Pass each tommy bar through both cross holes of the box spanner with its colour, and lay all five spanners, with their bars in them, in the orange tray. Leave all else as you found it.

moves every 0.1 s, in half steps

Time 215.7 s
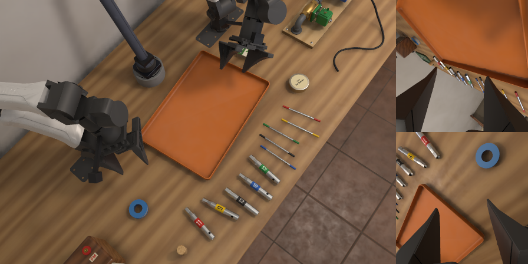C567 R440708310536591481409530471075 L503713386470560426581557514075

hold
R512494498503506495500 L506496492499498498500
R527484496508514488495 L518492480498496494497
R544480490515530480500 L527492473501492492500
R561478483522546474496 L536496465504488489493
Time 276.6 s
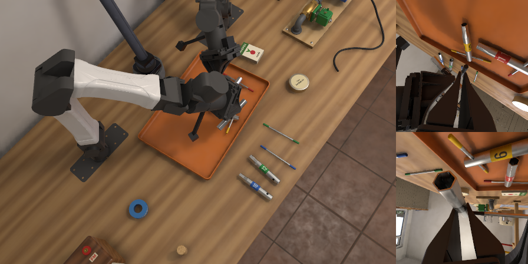C567 R509716355568560542434527570016 L490712375516567428558553562005

R503490497505492496500 L511492494495486504500
R503490497 L511492494495486504500
R505490496
L506492495
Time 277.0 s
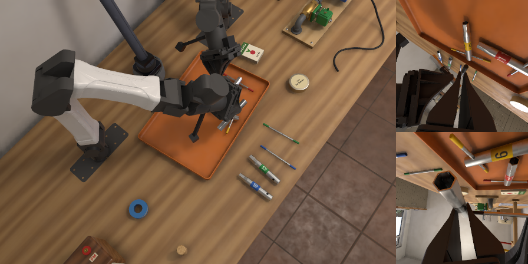C567 R509715354568559543433526569016 L490712375518567428555554563005

R504492502502496496500 L502492496497496503500
R504492502500498497500 L497494497497500503500
R504492502500500497500
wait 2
R504492505502496496500 L495492497498498504500
R502490509501492494500 L491492495497498505500
R502490512501490494500 L489492496
L492492496
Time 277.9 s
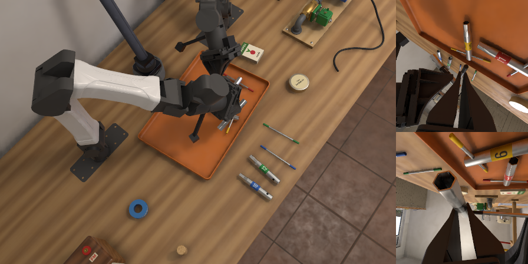C567 R509715355567559544432526568016 L490712375517567428554555564005

R502492506502494496500 L495492497
R503492500500498497500 L500494497
R503492500500500497500
R503492500
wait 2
R499494511502496499500 L503492495497498500500
R494496521503492500500 L505490493496496498500
R492496525 L509488492
R492496525503492500500 L514488491496494498500
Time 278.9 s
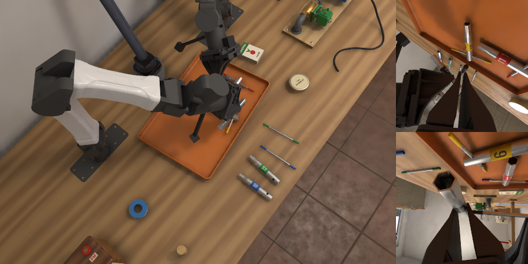C567 R509715356567559545431526567016 L490712374517567428553555564005

R492496528 L516490492
R492496525503492500500
L515490493494494499500
L509490492
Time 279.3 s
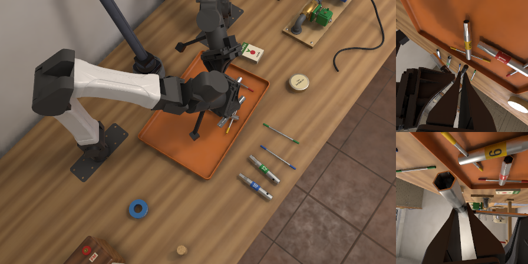C567 R508715358566559547430526566016 L491712374519567428552555565005

R496498508503496500500 L505490493
R497498505503498500500 L502490493494498499500
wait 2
R490500519503494503500 L515486490494494499500
R481504534503490503500 L525484490493490498500
R477504545504486505500 L532484489493486498500
R477504550504484505500 L534484488493486498500
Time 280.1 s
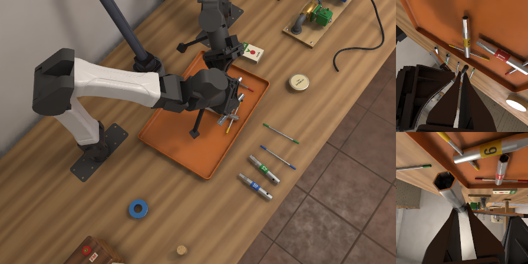C567 R507715361565559549428526564016 L493712374521567428551555566005

R477504550504486505500 L534484488493486498500
R477506545501486504500 L535484489493486498500
R477504545501488504500 L535484489493486498500
R479504541501488504500 L534484490493486498500
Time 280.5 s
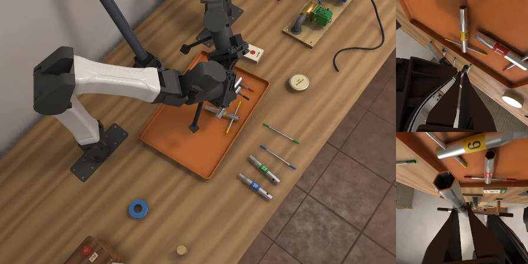C567 R505715367561559552424526560016 L497712374524567430547555569005

R481504531
R487504519
R491504508 L511484488
R491504502503498503500 L507484489493496498500
R493504501
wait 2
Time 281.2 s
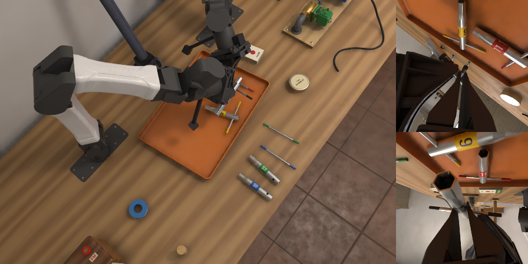C567 R505715368561559553423526559016 L498712374526567430546555570005

L507484489493496498517
hold
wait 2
L503478495
L499466506
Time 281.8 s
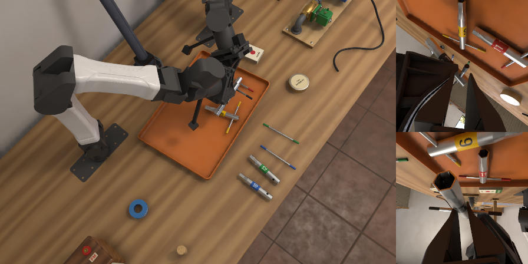C567 R505715368561559553423526559016 L498712374526567430546555570022

R489504496501504504500 L500454518495498497500
R484502484500514503500 L504440533496500493500
R469508466496528508500 L527442517500500484500
R449520444491544515500 L561462476507496474500
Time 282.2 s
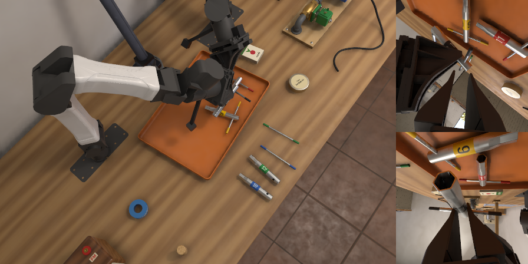C567 R504717367561560552424525561016 L498706376526564428547556568022

R435522424488560517500 L596488437515494464500
R428520409487572519500 L618508410522494458500
R425524396485582520500 L626510398520496455500
R423528382485588523500 L622498394514500454500
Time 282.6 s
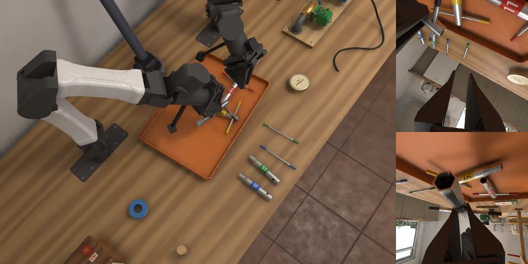C567 R494720356567569528443522579016 L513709367539569439552538576022

R421530376484592521500 L613486399507502455500
R417530374484594521500 L601482409505502459500
R422540380485592520500 L585482427505500465500
R434556389486586517500 L566482445503500472500
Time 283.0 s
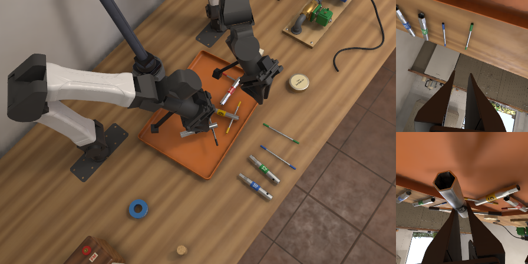C567 R485725342565576499474523594016 L525710355549565442558526577022

R449566410487572513500 L548482461
R462568435491552508500
R476562458 L526484481498498488500
R491546474 L520486483
